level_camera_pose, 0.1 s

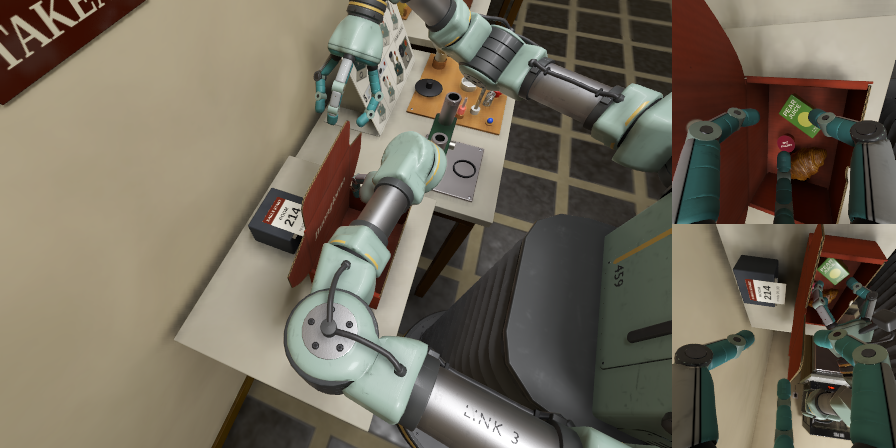R -2 397 463, -28 81 -51, 72 -18 -67, 76, tips 0 -46 146, 40 23 146, -40 23 146. L 64 587 384, -19 94 29, 97 14 19, 63, tips 0 40 146, 34 -20 147, -34 -20 146. Base. Camera 1503, -1 86 50, 100 2 0
R500599366472581449572482433076t500500500i500500500m500500500 L516647346481594529597514519063t500500500i500500500m500500500 B500500500

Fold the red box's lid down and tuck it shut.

R499599366472581449572482433076 L516633338486594531595504530063m499500500
